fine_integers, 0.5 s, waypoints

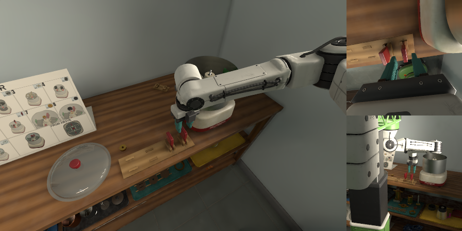R 755 -113 922, 0 0 -100, -19 -98 0, 40. Base. Camera 503 146 1401, 51 -41 -75, -63 -78 0
75484,-11251,92236,-31255,3021,-36,3994,0,0,0

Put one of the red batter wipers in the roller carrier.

75408,-11439,88249,-31258,3012,-40,3994,-28,-11,0
